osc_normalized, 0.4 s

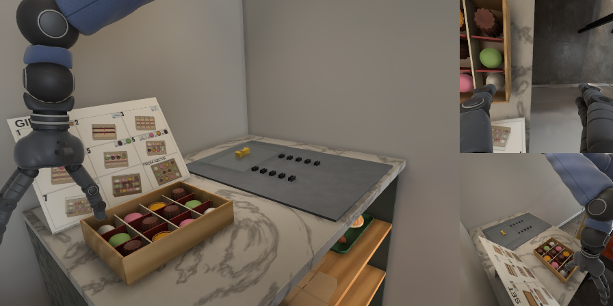R 557 -654 955, 17 11 -98, 81 54 20, 152, tips 0 -90 178, 15 91 178, -15 90 179. Base. Camera 308 -107 1225, -18 -94 -30, -98 21 -6

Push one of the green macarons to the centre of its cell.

[-0.013, 0.018, 0.032, 0.000, 0.000, 0.000, -1.00, 0.000, -0.006, -0.001, 0.000, 0.000, 0.000, 0.000, 0.000, 0.000, 0.000, 0.000, 0.000]
